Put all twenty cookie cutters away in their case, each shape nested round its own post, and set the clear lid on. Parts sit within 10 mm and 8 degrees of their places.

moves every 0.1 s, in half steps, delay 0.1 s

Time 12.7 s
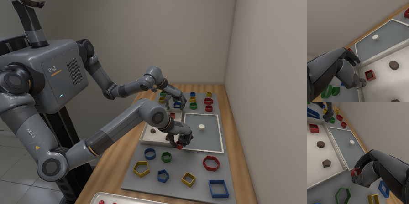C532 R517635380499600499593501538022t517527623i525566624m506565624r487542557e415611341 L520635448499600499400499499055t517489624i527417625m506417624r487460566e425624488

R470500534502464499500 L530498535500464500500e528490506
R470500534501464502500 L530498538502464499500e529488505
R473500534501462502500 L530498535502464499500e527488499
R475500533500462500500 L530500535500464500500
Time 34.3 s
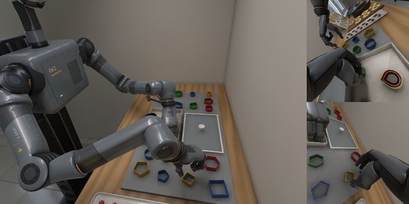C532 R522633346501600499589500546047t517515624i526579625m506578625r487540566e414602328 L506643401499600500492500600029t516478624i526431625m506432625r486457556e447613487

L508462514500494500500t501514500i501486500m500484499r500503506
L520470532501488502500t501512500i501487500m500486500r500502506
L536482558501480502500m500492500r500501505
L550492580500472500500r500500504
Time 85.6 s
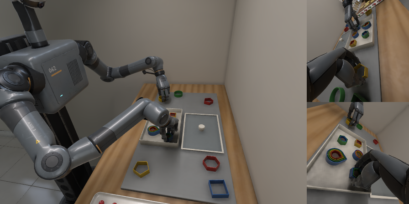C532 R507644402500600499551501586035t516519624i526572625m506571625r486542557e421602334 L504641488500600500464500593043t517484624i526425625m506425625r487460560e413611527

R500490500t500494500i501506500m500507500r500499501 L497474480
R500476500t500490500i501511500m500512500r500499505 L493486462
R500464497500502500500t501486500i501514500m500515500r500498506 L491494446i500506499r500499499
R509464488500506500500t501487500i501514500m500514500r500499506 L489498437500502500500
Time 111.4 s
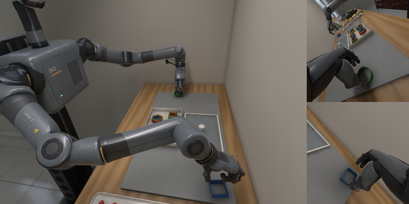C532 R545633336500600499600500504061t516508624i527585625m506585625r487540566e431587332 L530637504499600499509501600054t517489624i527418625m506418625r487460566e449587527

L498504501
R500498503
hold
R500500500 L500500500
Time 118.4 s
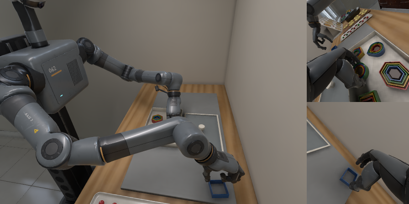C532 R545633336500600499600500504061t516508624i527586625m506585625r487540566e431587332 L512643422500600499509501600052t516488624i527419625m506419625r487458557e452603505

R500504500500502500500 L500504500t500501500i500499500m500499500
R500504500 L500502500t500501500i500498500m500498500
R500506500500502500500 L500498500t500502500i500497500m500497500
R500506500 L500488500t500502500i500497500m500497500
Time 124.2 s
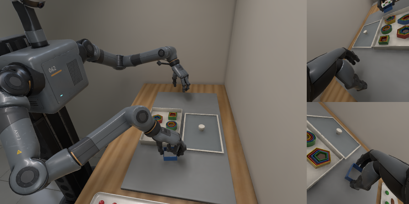C532 R507638371500600499600500497048t517513624i526578625m506578625r487542557e406606327 L531627489499600500438500579069t516497624i527411625m506410625r487460567e435594533

R495506507
R500508503
R500514500
R500518500
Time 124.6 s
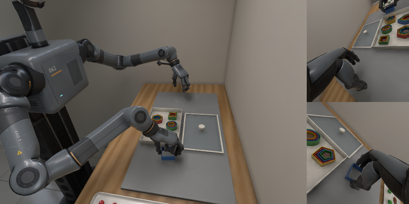C532 R505640373499600499600501497048t517513624i526578625m506578625r487542557e405607328 L532627489499600500438500579069t516497624i527411625m506410625r487460567e435594533

R500518500
R500518500
R500516500
R499510498
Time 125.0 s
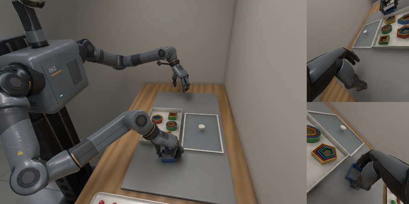C532 R506644373499600499600501497048t517513624i526578625m506578625r487542557e404608328 L532627489499600500438500579069t516497624i527411625m506410625r487460567e435594533

R499506498
hold
hold
hold
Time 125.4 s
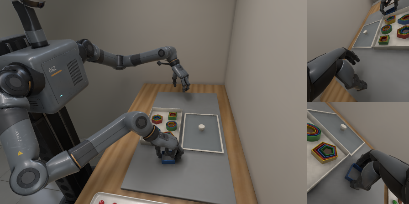C532 R505645373499600499600501497048t517513624i526578625m506578625r487542557e404608329 L532627489499600500438500579069t516497624i527411625m506410625r487460567e435594533

R500502500t501506500i500497500m500497500 L498500484500502500500t501501500i500498500m500499500
R500504500t500501500i500499500m500499500 L491502463500506500500
R500506500t500499500i500501500m500501500 L485504436500512500500
Rt500499500i500502500m500502500 L481506411500516500500
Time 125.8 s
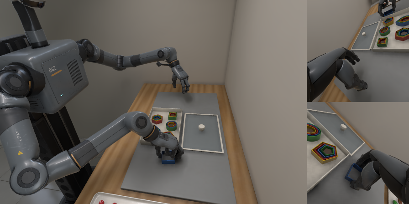C532 R506645373500600499600500497050t517511624i526578625m506578625r487542557e404608329 L530628484499600500441500581071t517497624i528409625m506409625r487460567e435595533

R500500500t500498500i500503500m500503500 L479506399500516500500
R499488498t500497500i500503500m500503500 L479506396500516500500
R499468498t500493500i501509500m500509500r500499504 L479506399500518500500
R500456500t500491500i501511500m500511500r500498506e511484489 L476506402498518501500
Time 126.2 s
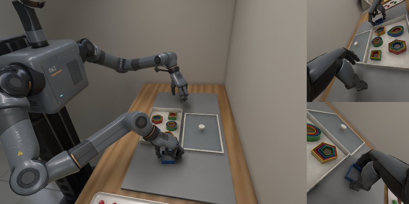C532 R505644373499600499600501497056t516509624i527582625m506582625r487542557e404608329 L525629462499600501452499588071t517497624i528409625m506409625r487460567e440598527

R502454496t500494500r500498506 L477506403498516501500
R504460486r500499505 L478506401499516498500
R510470474500498500500r500500504 L478506401499518498500
R513484464 L478506401500518500500
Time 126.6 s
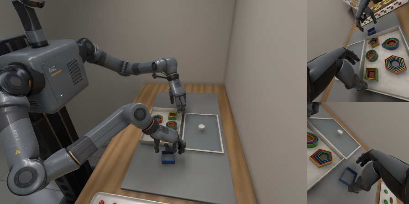C532 R506635371500600499600500497073t516502624i528592625m506592625r487540565e406605326 L520631440499600500464500593071t517497624i528409625m506409625r487460567e446600519

R513490459503498500500 L479506399500518500500
R512492457 L479506399500516500500
R513490459500498500500 L478506401499516498500
R515490460499496498500 L478506401497518500500
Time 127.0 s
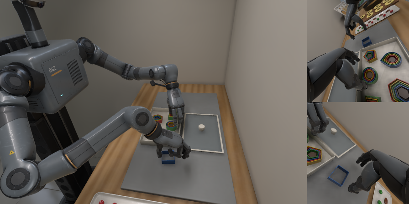C532 R509632362499600500600501499074t516501624i528592625m506592625r487540566e405602323 L515632418499600501476499597071t517497624i528409625m506409625r487460567e453602507

R515490460 L479506402498518501500
R513492462500498500500 L479506402500516500500
R513492459500498500500 L478506401499516498500
R515490460500498500500 L479506402499516498500
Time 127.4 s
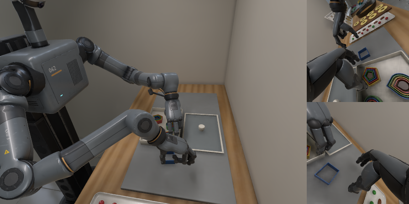C532 R512630353499600500600501501074t516501624i528592625m506592625r487540566e405599320 L510633396499600501489499599071t517497624i528409625m506409625r487460567e458602492

R515490460500498500500 L479506409499516498500
R513492462500498500500 L481508421500514500500
R511492463500498500500 L486510440498510501500
R511492469500498500500 L493512462497506500500
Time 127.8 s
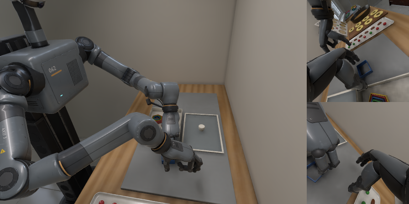C532 R515629344499600500600501503074t516501624i528592625m506592625r487540566e406596318 L505635377499600501501499600071t517497624i528409625m506409625r487460567e462599476

R508494478500498500500 L495512481
R504496486 L498510494
R501498492 L500508500
R500498497
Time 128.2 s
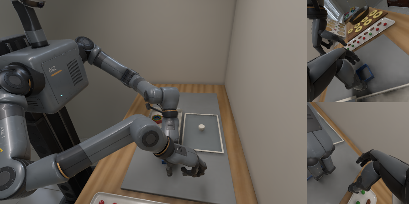C532 R516628339499600500600501504074t516501624i528592625m506592625r487540566e407595317 L505638373499600500503500600071t517497624i528409625m506409625r487460567e462598472

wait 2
R500500500
hold
R499500498 L499502498500502500500t500498500i500503500m500502500
L499506498t500495500i499505500m500505500
L499510498i499505500
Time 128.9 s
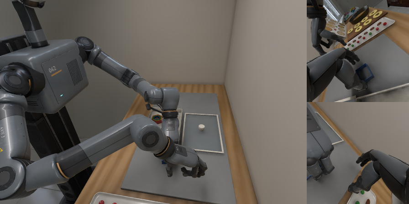C532 R517628339499600500600501504074t516501624i528592625m506592625r487540566e406595317 L505638373499600500503500600071t517497624i528410625m506409625r487460567e462599472

L498516501t500496500i499505500m500505500
L498522501t500496500i500505500m500505500
L500524500t500496500i500505500m500505500
R501500502 L500520500t500496500i500505500m500505500
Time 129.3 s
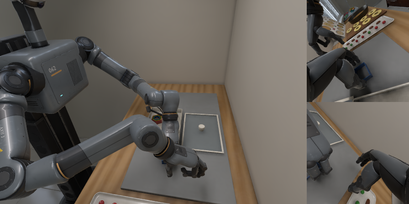C532 R516628339499600500600501504074t516501624i528592625m506592625r487540566e406595317 L504642373499600500503500600059t517492624i527417625m506416625r487460567e461600471

L501514502t500496500i500505500m500506500
Lt500496500i500505500m500506500
L500502500t499500500i500501500m500501500
Lt500495500i500501500m500502499r500500499
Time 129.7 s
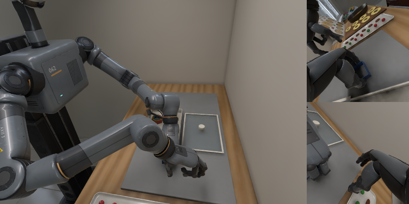C532 R517628339499600500600501504074t516501624i528592625m506592625r487540566e407595317 L504645373499600500503500600050t517489624i526422625m506422625r487460567e460600471

Lt500490499i500503499m500504498r500500497
Lt501487499i500505500m500505499
Lm500505499r500500497
L498492501t501487499i499506500m500507499r500500497
L498480501r500500497
